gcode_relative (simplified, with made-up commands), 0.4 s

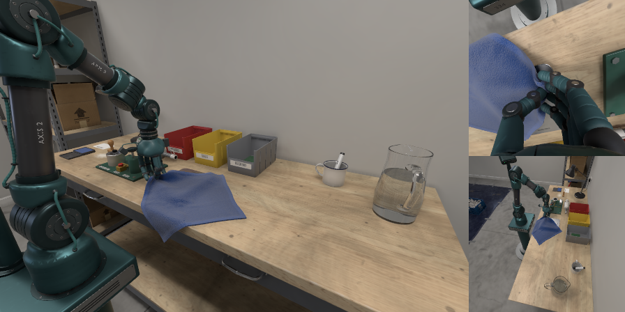R 362 24 61, 0 0 -100, 29 96 0, 0, tips 0 -10 144, 35 -6 144, 12 6 147, -12 6 148, -35 -5 144. Camera -130 -651 423, 79 50 -35, 53 -85 -2

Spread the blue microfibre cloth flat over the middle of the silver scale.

G91 G1 X56.5 Y42.6 Z0.0 A0.0 B0.0 C-13.3 S0.0
